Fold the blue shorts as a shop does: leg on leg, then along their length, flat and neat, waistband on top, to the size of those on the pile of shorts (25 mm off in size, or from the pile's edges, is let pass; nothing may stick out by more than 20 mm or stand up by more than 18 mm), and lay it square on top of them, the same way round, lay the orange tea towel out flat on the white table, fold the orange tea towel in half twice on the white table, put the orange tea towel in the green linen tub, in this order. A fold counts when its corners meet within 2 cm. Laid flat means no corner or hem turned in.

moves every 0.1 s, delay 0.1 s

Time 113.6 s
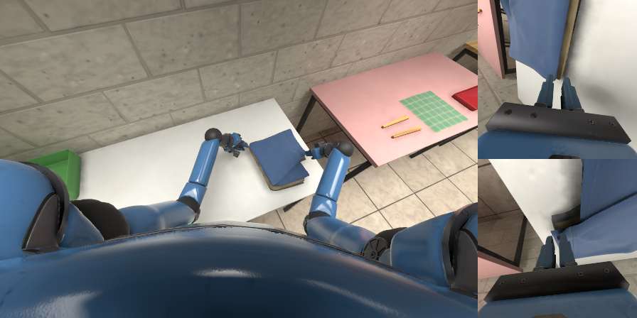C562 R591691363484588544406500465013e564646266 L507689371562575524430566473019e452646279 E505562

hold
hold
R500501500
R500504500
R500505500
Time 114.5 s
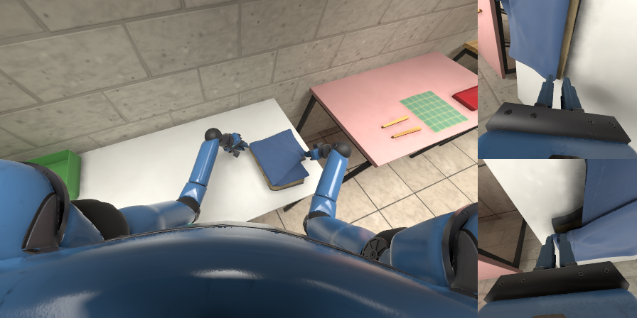C562 R591694363484588544406500465013e564646266 L507689371562575524430566473019e452646279 E505562

R500505500
R500506500
R500506499
R500505499
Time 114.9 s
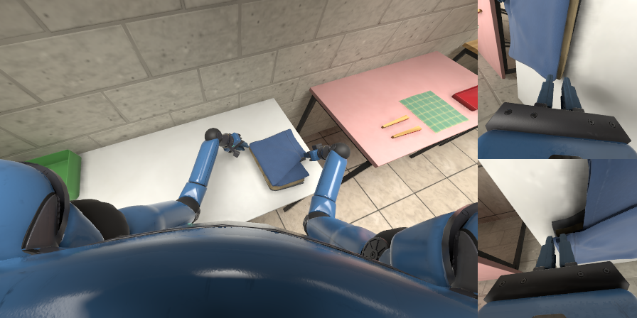C562 R591697363484588544406500465013e564646266 L507689371562575524430566473019e452646279 E505562

R500505500
R500505500
R500505500
R500505500
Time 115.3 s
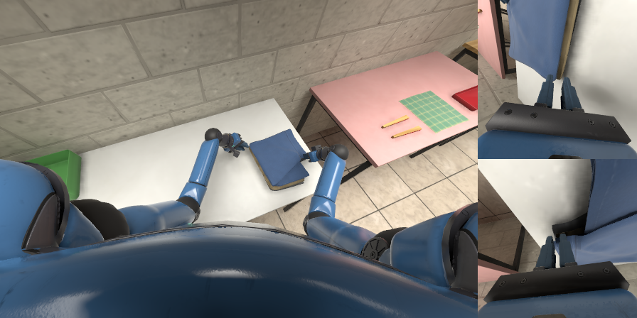C562 R591699363484588544406500465013e564646266 L507689371562575524430566473019e452646279 E505562

R500506500
R500508500
R500510500499501500500
R500501501499500500500
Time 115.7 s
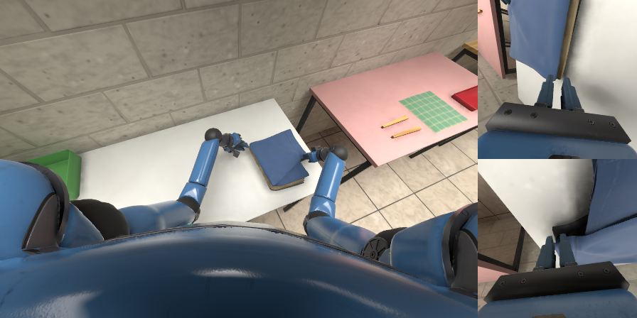C562 R591700364483588545406500465014e565646267 L507689371562575524430567473019e452646280 E505562

hold
R500501501500500500500
hold
hold
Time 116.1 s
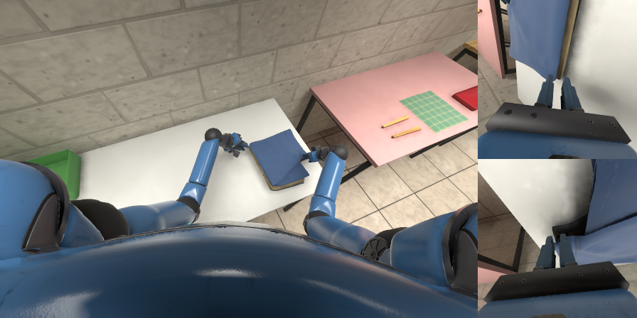C562 R591700363483588544406499465014e564646266 L507689371562575524430566473019e452646279 E505562

hold
hold
hold
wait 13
R501493500
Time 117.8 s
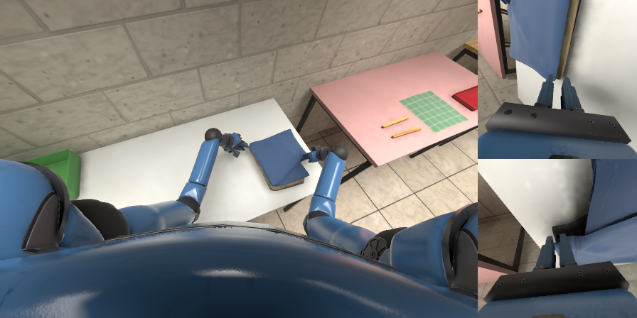C562 R591700363483588544406500465013e565646266 L507689371562575524430567473019e452646279 E505562

R501485499
R502479497501501500500
R502477494502501500500
R502478489504500501500
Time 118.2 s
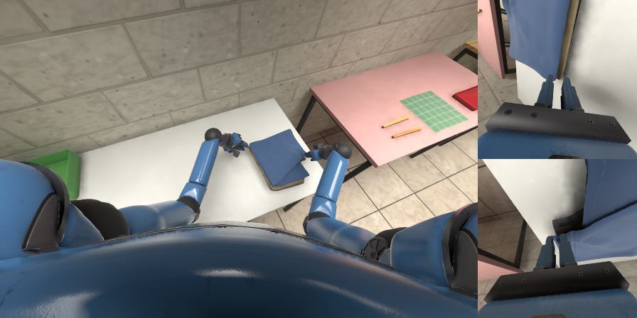C562 R591693362484588545406500466013e564646265 L507689371562575524430566473019e452646279 E505562

R502481484505500502500
R501485479505500502500
R501489478505500502500
R501493480504500502500
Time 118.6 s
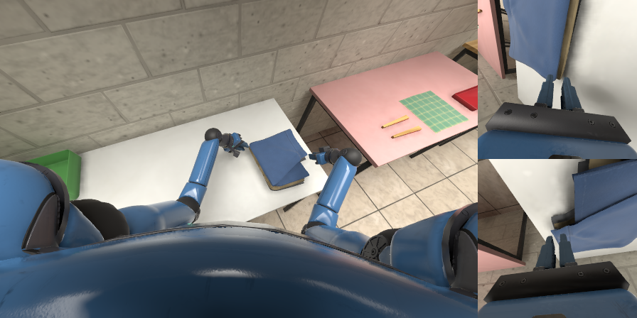C562 R592685354482584551406501466013e562648258 L507689371562575524430567473019e452646279 E505562

R501496484
R501498491501500501500
hold
R500500500
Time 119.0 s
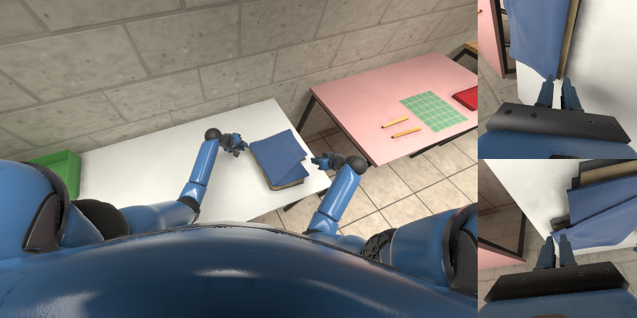C562 R593684349480582554406500466013e559649253 L507689371562575524430567473019e452646279 E505562

hold
L500499500500500501503
L503496503500500505500
L506494507501500509509
L509493509501499513500
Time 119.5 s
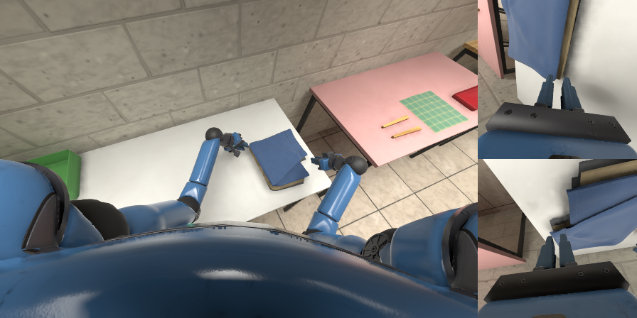C562 R593684349480582554406500466013e559649252 L508688371559577524428564473022e453645280 E505562

L510493510501499516505
L511493511501499518500
L512495511501499518503
L512498510501499518500
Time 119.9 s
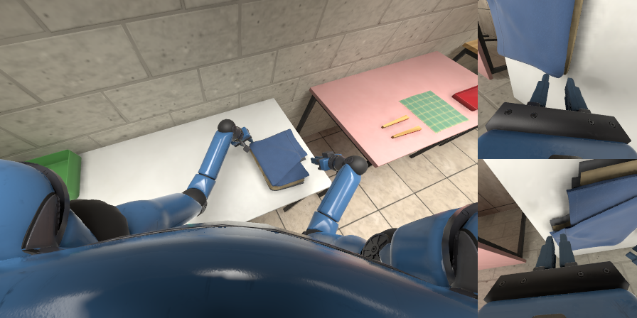C562 R592684349480582554406500466013e559649252 L512686376540588526416546473033e459642287 E505562

L511500509501498518500
L512502508502496517500
L512504508502496517500
L511506507502496516500
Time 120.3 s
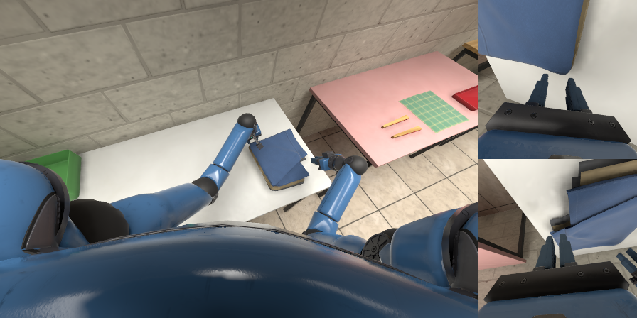C562 R593684349480582554406500466013e559649252 L517686380514595529407523470036e469636294 E505562

L510506506502497514500
L508506505501497511500
L506505503501498508500
L503502501501499504500
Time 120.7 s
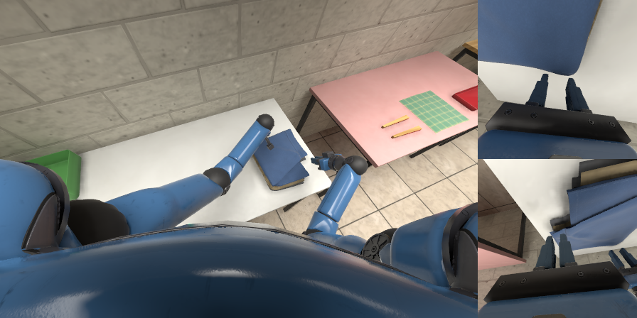C562 R592684349480582554406500466013e559649252 L522689383492595531406503466036e480628300 E505562

L501500500
hold
hold
hold
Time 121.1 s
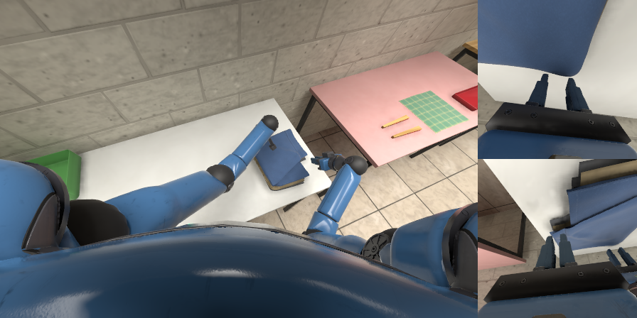C562 R592684349480582554406500466013e559649252 L523689383488594532406500465036e482627301 E505562

R500500500 L500502500
L500505500
L500505500
L500505500
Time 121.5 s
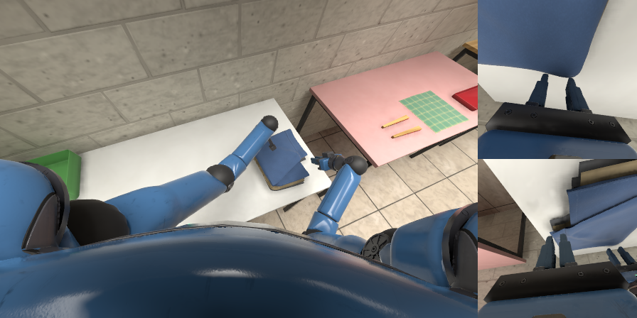C562 R592684349480582554406500466013e559649252 L523690383488594532406500465036e482627301 E505562

L500505500
L500505499
L500505500
L499506500
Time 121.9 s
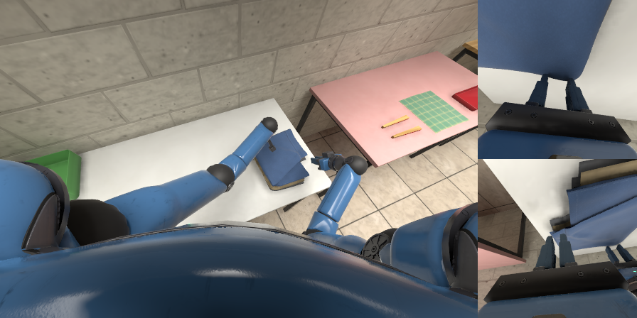C562 R592684349480582554406500466013e559649252 L523693383488594532406500465036e482626301 E505562

L499505500
L500505500
L500505500500501500500
L500505499
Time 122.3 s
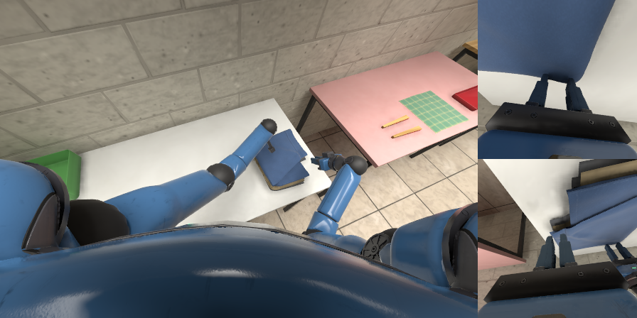C562 R592684349480582554406500466013e559649252 L523695383488594532406500465036e482626302 E505562

L500505499
L500505500
L500505500
L500506500
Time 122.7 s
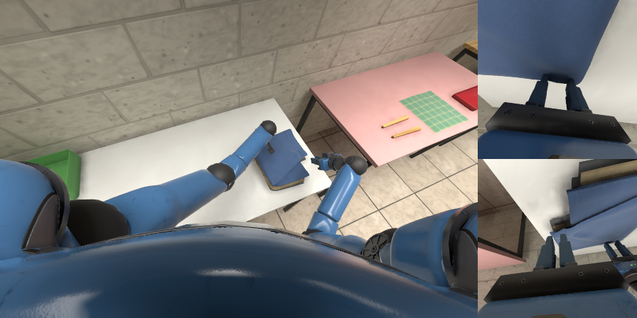C562 R592684349480582554406500466013e559649252 L523698383488594532406500466036e482626302 E505562

L500508500
L500500500
hold
hold
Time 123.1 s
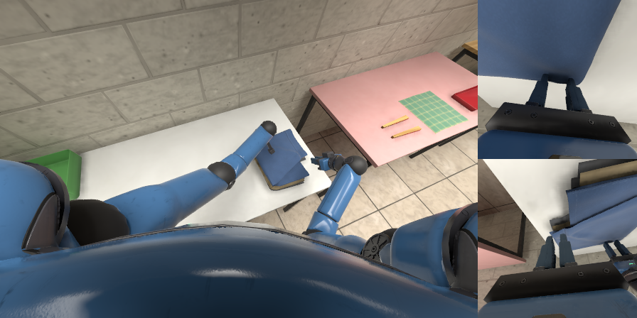C562 R593684349480582554406500466013e559649253 L523698384488594532406500466036e483625303 E505562

hold
hold
hold
hold
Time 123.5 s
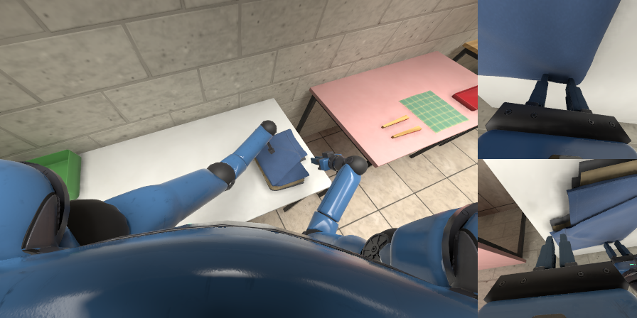C562 R592684349480582554406500466013e559649253 L523698384488594532406500466036e483625302 E505562

hold
hold
hold
hold
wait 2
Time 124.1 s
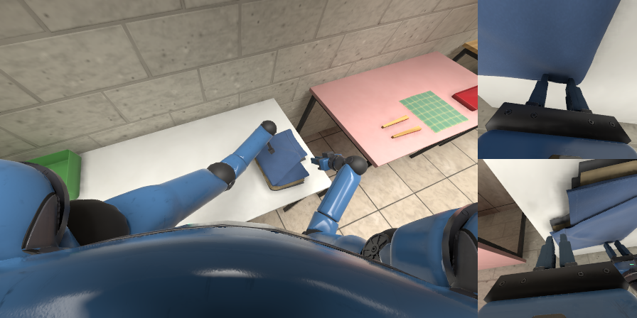C562 R592684349480582554406500466013e559649253 L523698384488594532406500466036e483625302 E505562

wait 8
L500493499
L500485499
L499480498
L499479497
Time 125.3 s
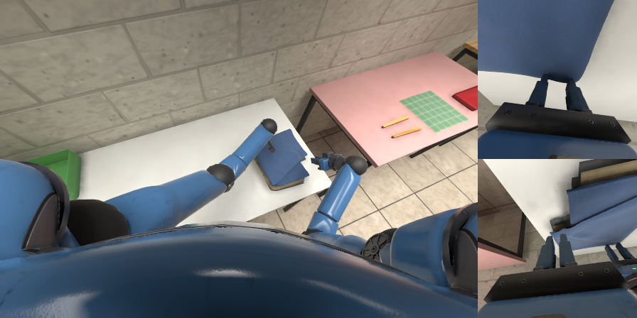C562 R592684349480582554406500466013e559649252 L523693383488594532406500466036e482626301 E505562

L498483495500506500500
L497487494500513500500
L494490492500515500500
L492491491500516500500
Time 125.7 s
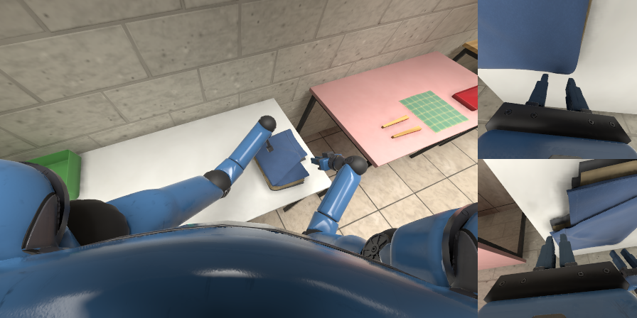C562 R592684349480582554406500466013e559649252 L522686381493594533402500478036e479630298 E505562

L489493488500516500500
L487494486500515500500
L487495486500514500500
L487497487500513500500
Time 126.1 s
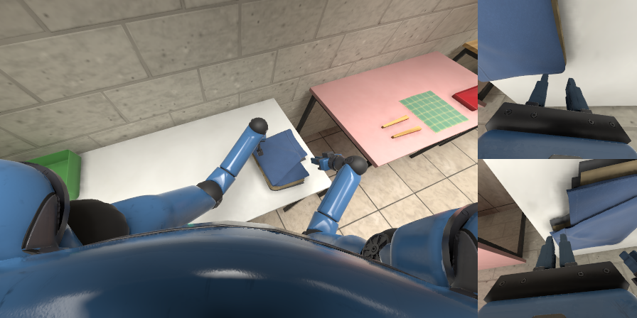C562 R592684349480582554406500466013e559649252 L517683375501594534400501502036e472637291 E505562

L489499488500510501500
L492499491500508501500
L496499495
hold
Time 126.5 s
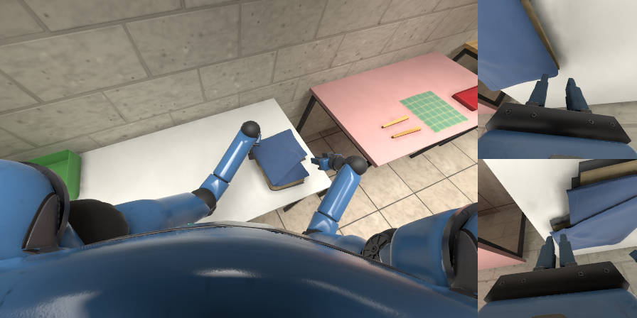C562 R593684349480582554406500466013e559649252 L513682371506594534401500517036e467641285 E505562

hold
hold
R500498500 L500498500
R500491500e500492500 L500492500e500492500
R500483500e500483500 L500484500e499483500
